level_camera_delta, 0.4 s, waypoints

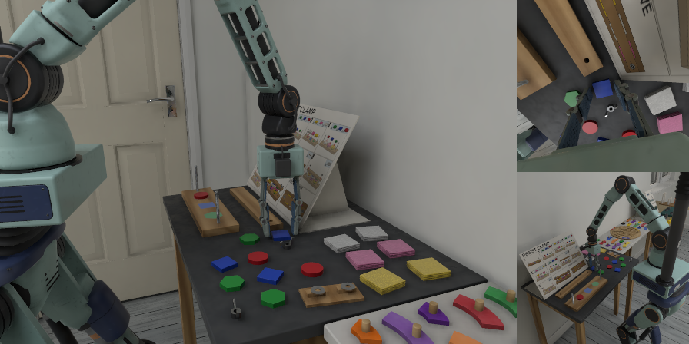R 40 357 840, 0 100 -1, 99 0 10, 51. Base. Camera 386, -1 26 96, 100 3 0

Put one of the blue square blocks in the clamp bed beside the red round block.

R500504500501500500500 B500500500
